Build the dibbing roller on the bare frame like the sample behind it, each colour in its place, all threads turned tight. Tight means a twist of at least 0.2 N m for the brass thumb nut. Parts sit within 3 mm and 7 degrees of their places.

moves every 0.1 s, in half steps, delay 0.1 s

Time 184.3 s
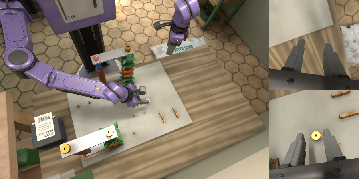C566 R525676315568571520528500404036e406619325 L550642364500600501518499598038e567594446

R531510510500488500500
R514504503
hold
hold
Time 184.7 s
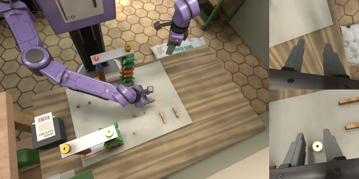C566 R531677317566571525535500406036e416623330 L549642364500600501518499598038e567594446

hold
L502490493500496500497
L503476483500490503500
L508450465500478503500e496482469
L512428448500468506500
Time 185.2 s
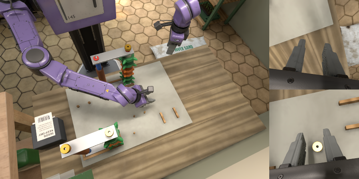C566 R531677317566571525535500406036e417623330 L550641364500600501516499599035e567593445

L517408433500460506500
L519398423500454508500
L519402420498452507500
L517416421498452507500
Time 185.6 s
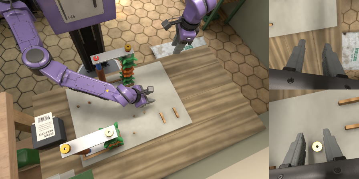C566 R531677316566571525535500406036e417623330 L552628354496600500496500600035e564587436

L516438423498452507500
L516462426498452507500
L518490429495450507500
L518516431495450507500
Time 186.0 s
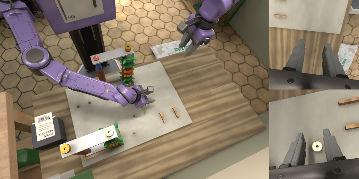C566 R531677317566571525535500406036e417623330 L555616341492600498468499595035e559581423

L518542437494450505500
R500500500 L517564438494452505500
L515588443494452505500
L515608443494452505500
